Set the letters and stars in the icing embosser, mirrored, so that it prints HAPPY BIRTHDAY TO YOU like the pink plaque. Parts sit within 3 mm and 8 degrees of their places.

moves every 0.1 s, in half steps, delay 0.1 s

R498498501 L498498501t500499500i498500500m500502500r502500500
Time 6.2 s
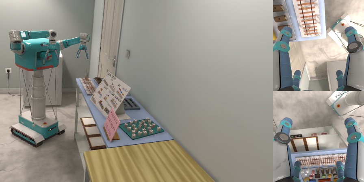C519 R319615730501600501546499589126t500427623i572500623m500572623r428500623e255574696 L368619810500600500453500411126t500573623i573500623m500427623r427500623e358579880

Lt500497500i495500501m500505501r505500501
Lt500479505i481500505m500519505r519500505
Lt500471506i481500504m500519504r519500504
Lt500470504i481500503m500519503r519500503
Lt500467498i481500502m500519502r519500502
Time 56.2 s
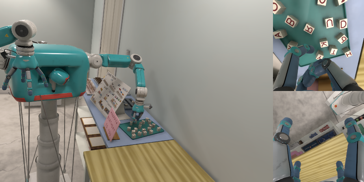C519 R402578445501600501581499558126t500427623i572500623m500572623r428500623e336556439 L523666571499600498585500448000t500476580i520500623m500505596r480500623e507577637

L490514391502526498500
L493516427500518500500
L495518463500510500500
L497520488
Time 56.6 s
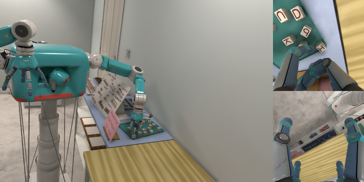C519 R402578445501600501581499558126t500427623i572500623m500572623r428500623e336556439 L522670551500600500575500434000t500476580i520500623m500505596r480500623e511595620

L498522500
L498514502
hold
hold
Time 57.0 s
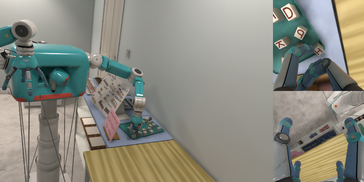C519 R402578445501600501581499558126t500427623i572500623m500572623r428500623e336556439 L522674550500600500574500433000t500476580i520500623m500505596r480500623e511599618

hold
L498508504
L498520504500502500500
L498524502
L500520500
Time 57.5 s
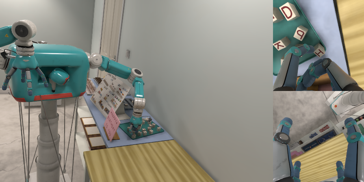C519 R402578445501600501581499558126t500427623i572500623m500572623r428500623e336556439 L522676550500600500574500433000t500476580i520500623m500505596r480500623e511600618

L500510500
hold
L498498502
hold
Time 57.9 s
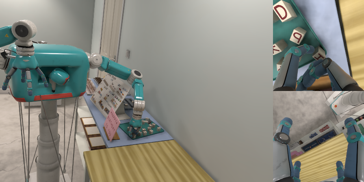C519 R402578445501600501581499558126t500427623i572500623m500572623r428500623e336556439 L522679550500600500574500433000t500476579i520500623m500505596r480500623e510602617

Li493500500r507500500
hold
hold
Li495500499r504500499
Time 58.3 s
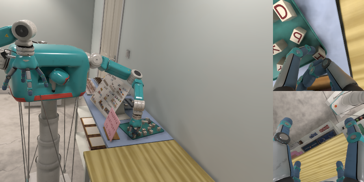C519 R402578445501600501581499558126t500427623i572500623m500572623r428500623e336556439 L522680550500600500574500433000t500476580i517500624m500505596r484500624e510602617

Li492500498r507500498
Li490500497r509500497
Li488500495r511500496
Li486500493r513500494
Lr515500493
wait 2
L500478500
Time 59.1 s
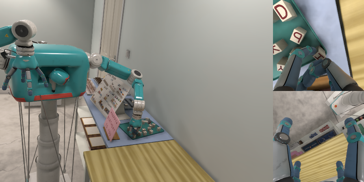C519 R402578445501600501581499558126t500427623i572500623m500572623r428500623e336556439 L522679550500600500574500433000t500476580i515500624m500505596r485500624e510602617

L500458500
L500450502
L499452508500496500500
L501460532500480500500
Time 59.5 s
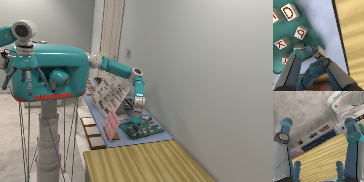C519 R402578445501600501581499558126t500427623i572500623m500572623r428500623e336556439 L522673550500600500574500433000t500476580i515500624m500505596r485500624e511598618

L500474562500462500500
L501486597500442500500e483436573
L501494623500426500500e474414582
Re498502500 L502496635500418500500e469396571
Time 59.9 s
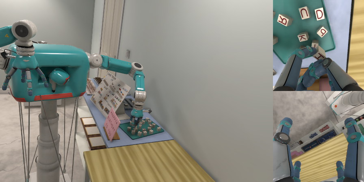C519 R402578445501600501581499558126t500427623i572500623m500572623r428500623e336556439 L522667563501600500590500456000t500476579i515500624m500505596r485500624e510587629

L501498637500416502500
L501498637500416500500
L501496637500416500500
L501498637500416500500
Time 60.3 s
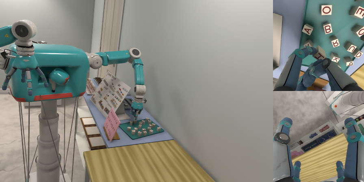C519 R402578445501600501581499558126t500427623i572500623m500572623r428500623e336556439 L522667593500600500598500517000t500476580i515500624m500505596r485500624e503563641

L504498635500418500500
L502498633500420500500
L504496631500420498500
L504496629502422498500
